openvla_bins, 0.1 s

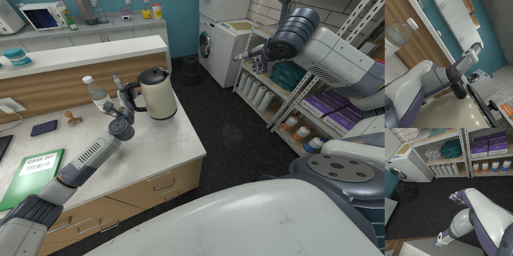R 210 -263 501, -52 -14 84, 85 -12 51, 96, tips 15 -12 123, 21 106 124, 4 106 125, -13 107 122, -28 104 102. L -240 -195 572, 57 -74 36, 82 48 -30, 0, tips 113 -47 53, 20 -36 70, 6 -36 67, -9 -33 62, -30 -49 106. Base. Head -23 53. Camera 564, 0 -60 -80

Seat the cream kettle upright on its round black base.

128 128 128 128 128 128 255 128 128 128 128 128 128 128 128 128 128 128 128 128 128 128 128 128 128 128 128 128 0 128 128 128 128 128 128 128 128 128 128 128 128 128 128 128 128 128 128 128 128
